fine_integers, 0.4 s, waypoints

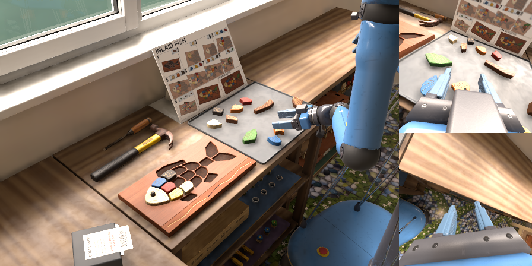R 442 -292 200, 47 -10 -87, 64 -65 42, 42. L 371 202 55, 80 45 -40, 50 -86 3, 65. Base. Camera -441 1143 876, 66 -47 -59, -58 -82 1
44211,-29230,20015,25484,11327,5864,4172,37112,20152,5507,-23370,-6585,-15477,6503,0,0,0

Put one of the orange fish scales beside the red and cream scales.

44223,-29229,20004,25489,11328,5862,4172,36844,20097,5843,-25593,-10091,-10852,6503,2,-7,-1
